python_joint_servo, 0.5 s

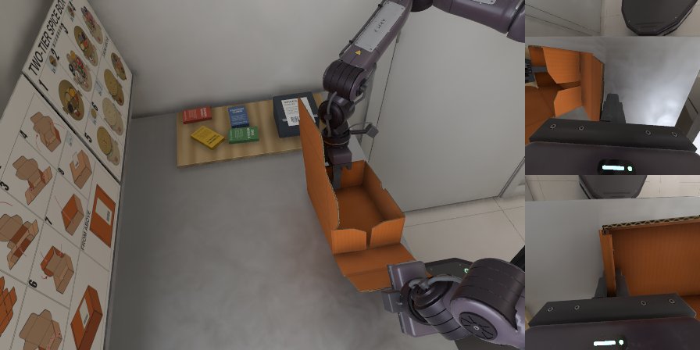R joints 98 52 -120 95 -56 13 135, 495 -232 881, 0 25 -97, 1 97 25, 9. L joints 94 49 -104 101 -55 18 146, 494 107 960, 0 -49 -87, 0 87 -49, 0. Torso joints 756. Base. Camera 748 373 1653, -7 -65 -75, -99 16 -5
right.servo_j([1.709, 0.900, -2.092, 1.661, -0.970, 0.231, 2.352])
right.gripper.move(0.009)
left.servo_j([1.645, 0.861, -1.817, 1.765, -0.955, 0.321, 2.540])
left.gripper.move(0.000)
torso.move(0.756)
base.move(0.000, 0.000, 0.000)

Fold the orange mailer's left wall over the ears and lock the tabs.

right.servo_j([1.748, 0.730, -2.131, 1.663, -1.099, 0.104, 2.499])
right.gripper.move(0.000)
left.servo_j([1.732, 0.577, -1.810, 1.715, -1.108, 0.236, 2.752])
left.gripper.move(0.057)
